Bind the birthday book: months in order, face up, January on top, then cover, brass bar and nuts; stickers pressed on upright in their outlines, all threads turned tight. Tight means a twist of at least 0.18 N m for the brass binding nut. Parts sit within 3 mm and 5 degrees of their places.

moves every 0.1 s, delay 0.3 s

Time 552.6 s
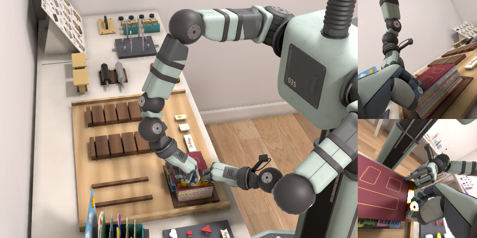C537 R509751505500600500593500464017t512523604i520553605m505554605r492536548e508645542 L526755513454575546584554497000t518463568i514460605m505464563r492466556e568697440

R499501500500553501500
R499501500500554501500t500512497i500496499m499492497
R499501500500554501500t500511497i500497499m499493497
R499501501500552501500
R499501501500546501500t500509498i500498500m500494498
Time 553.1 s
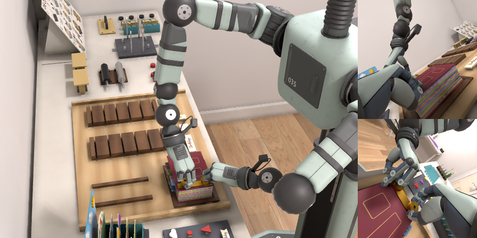C537 R509751505500600500523500403018t512523604i520553605m506555605r492536547e504641558 L526755513454575546584554497000t518463568i515461604m505464563r492466556e568697440

R500501501500539500500m500493498 L501501500500500500500
R500501501500536500500t500510497i499497499m500492497
R501501501500534500500i499497499
R501501501500533501500t500508498i499498499m500493498 L501501500
R501501501501533500500t500509498
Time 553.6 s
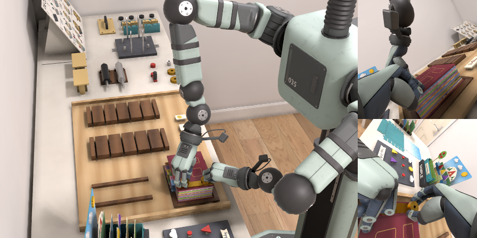C537 R509751504501600500436500423018t512524604i521553605m505555605r492536547e506640550 L526755513453575547584554497000t518463568i515461604m505464563r492466556e568697440

R501501501501535500500t500511497i499496499m499491497 Li499498500
R501501501500540500500
R501500502500544501500 Li499497500
R501501502501549500500
R502501503501553500500e518512476
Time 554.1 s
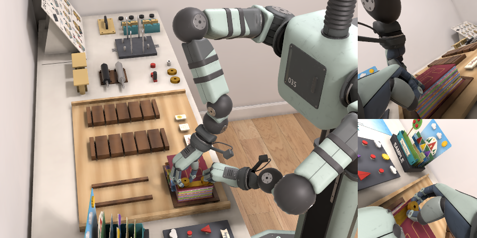C537 R509752504501600500405500470018t512524604i520553605m505555605r492536547e514646530 L526755513453575547584554497000t518463568i515461604m505464563r492466556e568697440

R502500504500554500500e518508479
R502501504500553500500e516506483 Li499497500
R502501503500554499500t499510497m500492497e512509487 Li499497500
R502500503500547499500t499507498i500498499m500495498 Li499497500
R502500503500527499500t499502500i500499500m500499500e503508496 Li499496500
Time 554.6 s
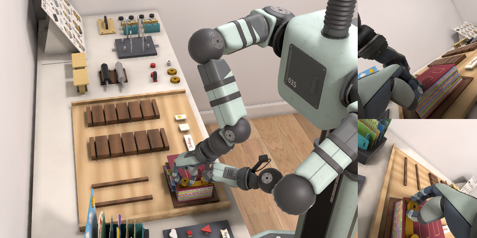C537 R508752505499600500420500560018t513524604i520554605m505554605r492536547e523651518 L526755513453575547584554497000t518463568i515460604m505464563r492466556e568698440

Rt499500500i500501500m500501500
hold
Rt500500499i500502500m500502500 Li499495501
Rm500502500 Li499495501
Rt500497500i500504500m500505500 Li499495501
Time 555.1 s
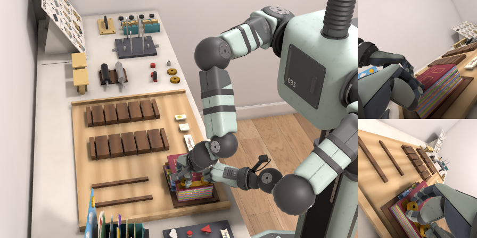C537 R509751505500600500463500593020t514522605i520554605m505555605r492536547e525653516 L526755513453575547584554497000t518463568i514460604m505464563r492466556e568698440

R500500501t499496500i499505500m500505500r500499503 Li499495501
Rt499495500r500498505 Li499494501
R500500501t499498500r500498506 Li499494501
Ri500501500r500499505 Li499494501
R500500501 Li499494501
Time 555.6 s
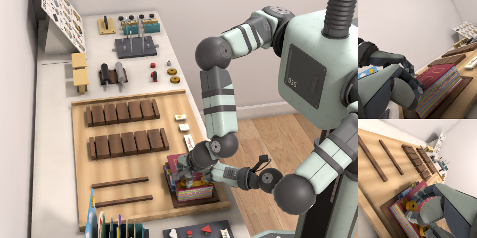C537 R509752505500600500462500593029t514518604i520559605m505560605r492535549e525654516 L526755513454575547584554497000t518463568i514459605m505464563r492466556e568698440

Rr500500502 Li499494501
R500500501
hold
R500499500500484500500 Li499495500
R500499499500461500500
R500499500500449500500e500482504
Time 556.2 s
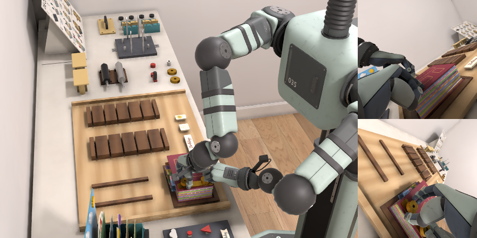C537 R509752505500600500462500593031t513517604i520561605m505561605r492534555e525654516 L526755513454575547584554497000t518463568i514457605m505464563r492466556e568698440

R500499500500446500500e491488511 Li499495500
R500499500499445500500e484492517 Li499496500
R500499500499446500500 Li499496500
R501499501499450501500e485488520 Li499496500
R501499501500456501500 Li499496500
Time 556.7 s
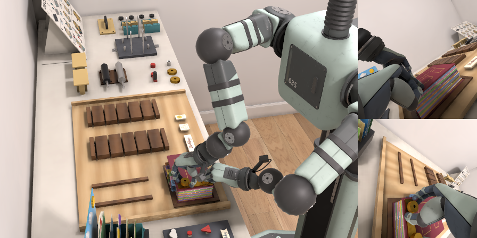C537 R509752505501600501408500538031t513517604i520561605m505561605r492534555e523647520 L526755513454575547584554497000t518463568i514457605m505464563r492466556e568697440

R501500501500459500500 Li499496500
R500500501500463500500 Li499496500
R500499502500467500500 Li499496500
R500499501500468500500 Li499496500
R500499501500466500500 Li499496500
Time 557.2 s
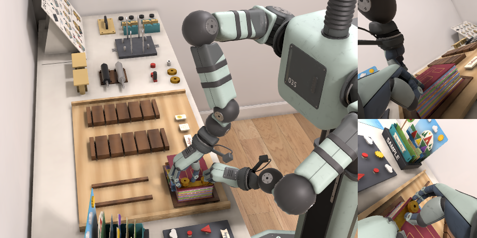C537 R509752505500600500411501454031t513517604i520561605m505561605r492534555e513640534 L526755513454575546584554497000t518463568i514457605m505464563r492466556e568697440

R500499500500463500500 Li499496500
R500499500499462500500e489503527 Li499496500
R501500500499457499500 Li499496500
R501500500500450499500 Li499496500
R501499500500445500500 Li499496500
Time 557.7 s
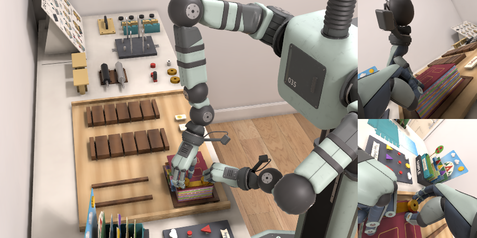C537 R509752505500600501456500410031t513517604i520561605m505561605r492534555e506638551 L526755513454575546584554497000t518463568i514457605m505464563r492466556e568697440

R501499500500444500500 Li499496500
R501500501500444500500
R502500501500446500500
R502499501501446500500
R501499500501445500500 Li499496500
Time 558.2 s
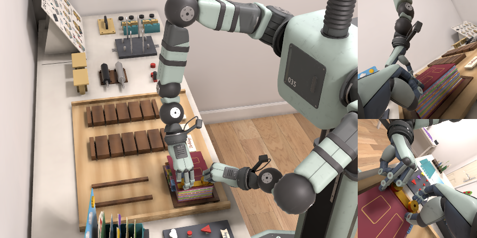C537 R508751505500600500549500413031t513517604i520561605m505561605r492534555e506641548 L526755513454575546584554497000t518463568i514457605m505464563r492466556e568697440

R501499500500446500500 Li499496500
R502500501500447500500
R502500501501462500500
R501499500501484500500
hold
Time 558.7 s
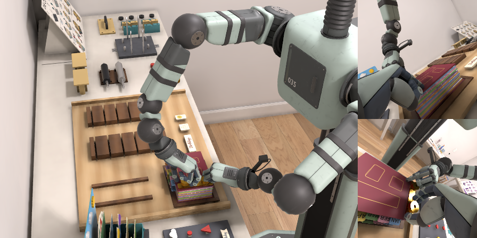C537 R508751505500600499600500507031t513517604i520561605m505561605r492534555e514649530 L526755513454575546584554497000t518463568i514458605m505464563r492466556e568697440

Li499497500
hold
R501500501500500500500
Rt500502500i500498500m500498500
R502499500t500505500i500495500m500495500
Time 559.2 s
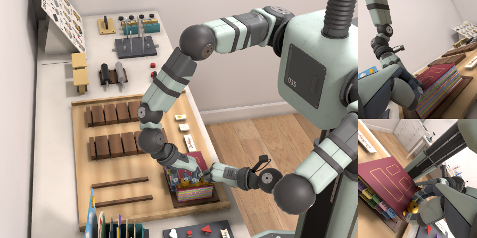C537 R508751505500600500598500521031t513517604i520561605m505561605r492534555e515651527 L526755513454575546584554497000t518463568i514458605m505464563r492466556e568697440

R502499500500501500500
Rt500504500i500495500m500495500
R500500501500507500500t500504500i500496500
R501500501500528500500t500502500i500499500m500499500
R501500501500547500500t501515496i499494498m500493497r500500499
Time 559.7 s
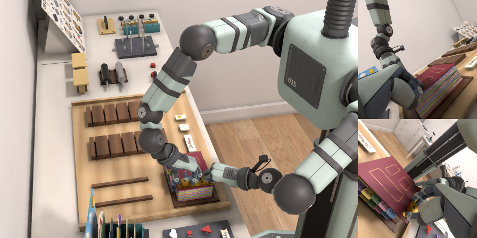C537 R509751505500600500598500521023t513521604i520556605m505556605r492534555e516651527 L526755513454575546584554497000t518463568i514458605m505464563r492466556e568697440

R501500502499553500500t503526490i498489496m500488495r500500497e482485537
R501499502499554500500t504530487i498487495m500487493
R502499501500554500500t503521492i499490497m500488495
R501499500500555500500t503521492i499489497m499487495r500500498
R501499500500555500500t504522492m499486495r500500498
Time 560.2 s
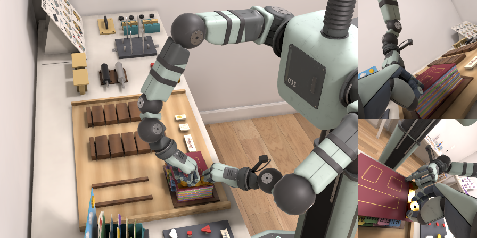C537 R509752505500600500589500454017t512525604i519553605m505555605r492534553e508644542 L526755513454575546584554497000t518463568i514458605m505464563r492466556e568698440

R501499500500554500500m499487495r500500498
R500499500500553501500t503518494i498492497m499489496r500500498
R500500500500552501500t503514496i499494498m499491497r500500498e500498501
R500499500500546501500t502510497i499495498m500493497r500501498
R500500500500541501500t502508498i499496499m500494498
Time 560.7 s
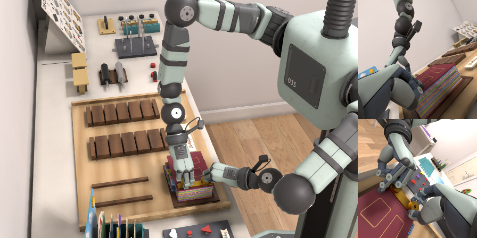C537 R509752505501600500506500400016t512525604i520553605m505555605r492534550e505639553 L526755513454575546584554497000t518463568i514458605m505464563r492466556e568698440

R500500500500537500500t501507498r500501499
R500500500500535500500r500501499
R500500500500534500500t501510497m500493497 Li499496500
R500499500500534500500t501513497i499494498m500492497r500501499 Li499496500
R500499500500537500500t502515496i499493498m500491497 Li499496500
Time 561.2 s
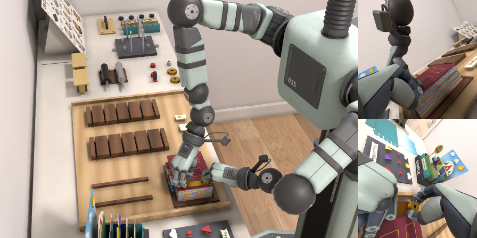C537 R509752505501600500432501426018t513524604i520554605m505555605r492535548e510638542 L526755513454575546584554497000t518463568i514458605m505464563r492466556e568697440

R500499500500541501500t502517495i499492498m500490496 Li499496500
R500499501500545501500t503518494 Li499496500
R500500501500551500500t503517495i499493498 Li499496500
R500500501500554500500t503514496i499495498m499491497
R500499502501555500500t503513496m499493497e511515485 Li499497500
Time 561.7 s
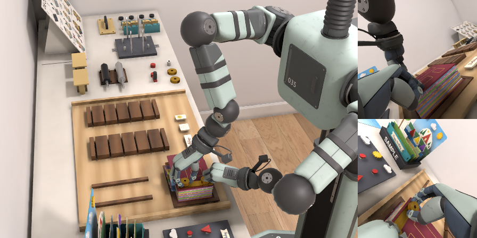C537 R508752504500600499400500495017t512524604i520553605m506555605r492536547e519645524 L526755513454575546584554497000t518463568i514457605m505464563r492466556e568697440

R500499502501556500500t502511497i499496499e511512487
R500499502500556500500t502510497i499496499e509514489
R501499502500545500500t501506499i500498500m500496499
R501499501500523499500t500501500i500499500m500499500
R501499501499495499500t500499500i500500499m500501500
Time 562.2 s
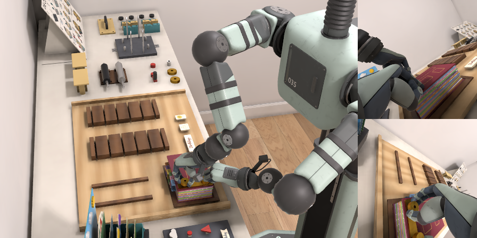C537 R508752504499600500436500577017t512524604i520553605m505555605r492536547e525653517 L526755513454575547584554497000t518463568i514457605m505464563r492466556e568697440

R501499501499468500500i500501500
R501499500500451501500t500499500m500501500
R502500500500445500500i500501500m500501500e499483505
R501500501500445500500t499496500i500504500m500505500e488490514
R501500500500446500500t500496500i500506500m500506500r500499504e482492520
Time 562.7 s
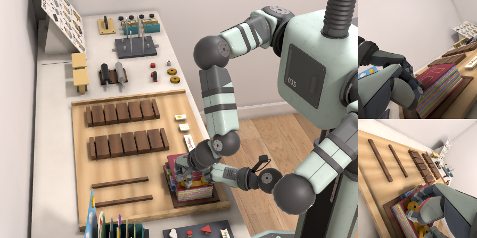C537 R508752505500600500428500570022t513521605i520555605m505556605r492536547e525650517 L526755513453575546584554497000t518463568i514458605m505464563r492466556e568697440

R500499500500448500500m500505500
R500499501500454500500m500501500r500500505
R501499501500458500500r500499505
R501499501499462500500
R501499502499466500500r500499503
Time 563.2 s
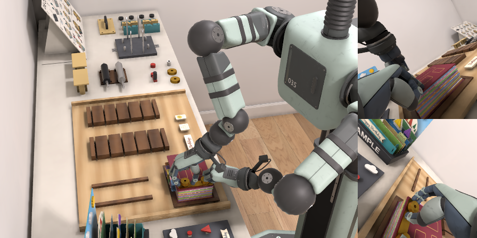C537 R509752504501600501401501487031t513518605i520561605m505562606r492535550e518643526 L526755513454575546584554497000t518463568i514458605m505464563r492466556e568698440

R500500502500468500500
R500500501500467500500
R500499500500465500500e486501534
R500499500500463500500
R501499500500458500500
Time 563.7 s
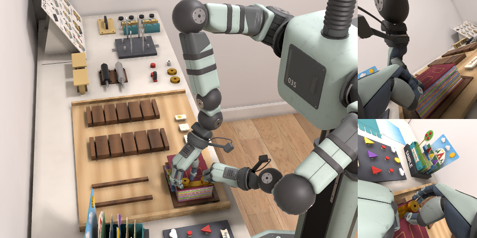C537 R509752505500600500435501424031t513517605i520561605m505561606r492534555e508638545 L526755513454575546584554497000t518463568i514458605m505464563r492466556e568698440

R501499500499451500500
R501499500499447500500
R501500501500445500500
R501500501501444500500
R501499500501445500500
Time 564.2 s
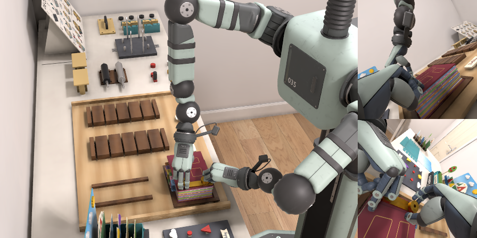C537 R509751505500600500503500400031t513517605i520561605m505561606r492534555e505639553 L526755513453575546584554497000t518463568i514458605m505464563r492466556e568697440

R501499500500446499500
R502500501500445499500
R502500501501445500500
R502499500501446500500
R501499500500457500500
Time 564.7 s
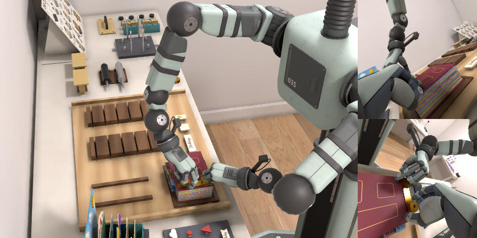C537 R508752505500600499592500461031t513517605i520561605m505561606r492534555e509646539 L526755513454575546584554497000t518463568i514458605m505464563r492466556e568697440

R501499501500478500500
R501499502500494500500
R501500502
hold
Rt500504500i500496500m500496500
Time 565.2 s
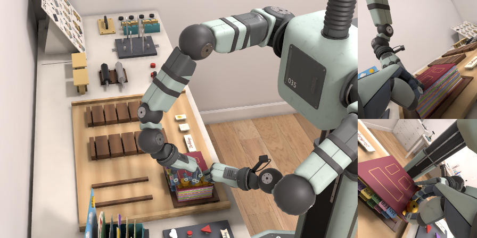C537 R508751505500600499598500522031t513517605i520561605m505561606r492534555e515651527 L526755513453575546584554497000t518463568i514458605m505464563r492466556e568698440

Rt500505500i500494500m500494500
R501499501t500505500
R501499502500501500500t500505500i500495500m500495500
R501500502500511500500t501509498i499495499m500496498
R501500501500532500500t502522492i498490496m500490495r500500498
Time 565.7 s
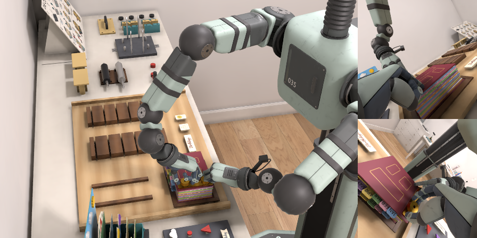C537 R508752505500600500598500521024t513521605i520557606m505557606r492534555e515651527 L526755513454575546584554497000t518463568i514458605m505464563r492466556e568698440

R501500501500548500500t504531487i498486495m499485493
R501500502500554500500t503526489i498489496m499487494r500500497e482485539
R501499501500555500500t503523491m500487495
R501499501500554500500t502516495i499493498m501490497r500500498
R500499500500555500500i499493498r500500498
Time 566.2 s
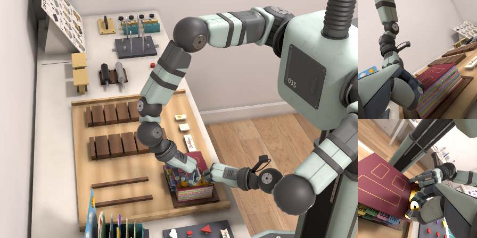C537 R509752505500600500591500459016t513525604i520552605m504555605r492534553e509646540 L526755513454575546584554497000t518463568i514458605m505464563r492466556e568698440

R500500500500554501500t502515495m500491497r500500498
R500500501500553501500t501513496i499494498m499491497r500500498
R500500501500555501500t501510497i499496499m499493497r500500498
R499500501500551501500t501508498r500500498
R499500501500544501500m500492497r500501498
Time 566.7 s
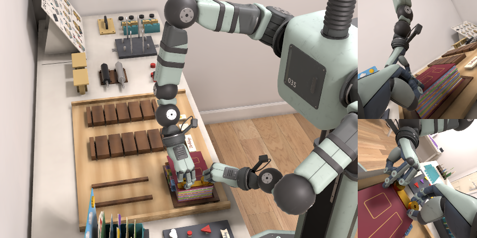C537 R509752505500600500512500401017t513525604i520553605m505556606r492534550e505639554 L526755513453575546584554497000t518463568i514458605m505464563r492466556e568698440

R499500501500540500500t501510497i499494498m500491497
R500500501500537500500t500513497i498493498m500490497
R500500501500534501500t500513496r500501499
R500500501501533501500
R500500500501534500500t499511496m500492497
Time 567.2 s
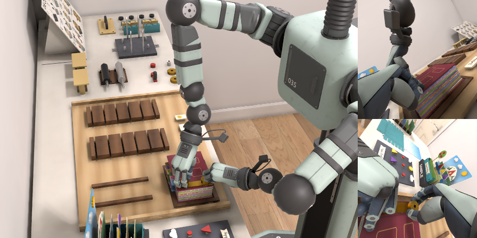C537 R509752505501600500440500420017t514525604i521554605m505556605r492535548e508638546 L526755513454575546584554497000t518463568i514458605m505464563r492466556e568698440

R499500500500537500500t499510497i499494498
R499500501500540501500t499510497 Li500496500
R499500502500545501500t500511497 Li500496500
R499500502500551501500t500509498i500497499m500494498 Li500496500
R500499502500554500500t500510497 Li499497500
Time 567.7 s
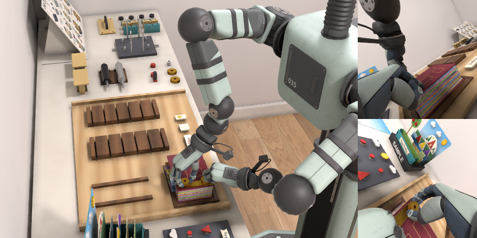C537 R509752504501600500402501480017t513524604i520553605m505555605r492536547e517644527 L526755513454575546584554497000t518463568i514458605m505464563r492466556e568698440

R500499503500555500500e509515487 Li499497500
R500500503500554500500e510514487 Li499497500
R500500503500555500500t500512497m500493497e509513489
R501499502500542500500t500506499i499498500m500497499
R501499502500520500500t500501500i500501500m500500501e504505496
